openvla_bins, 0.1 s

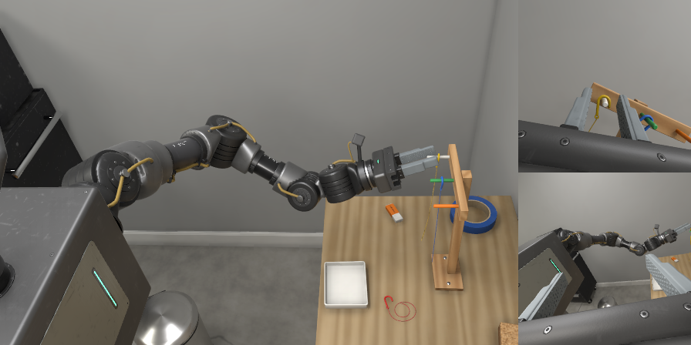R 21 221 529, -19 -56 81, 98 -12 14, 110. L 365 -34 1076, 90 -28 -34, -16 52 -84, 36. Camera 1082, -16 -72 -68

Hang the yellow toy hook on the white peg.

128 128 128 128 128 128 255 121 128 130 128 128 128 83
